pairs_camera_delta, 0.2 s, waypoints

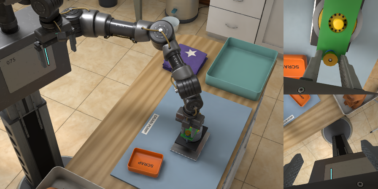R -279 -131 1254, 1 70 72, -73 50 -47, 110. L 202 165 1622, 1 70 72, 87 35 -35, 33. Base. Camera 2281, -1 -70 -72

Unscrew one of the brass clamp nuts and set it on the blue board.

R: position x=+0 y=+0 z=+0 | L: position x=-1 y=+0 z=+0 rotation rx=+0.1 ry=+11.7 rz=+12.1 grip=-14
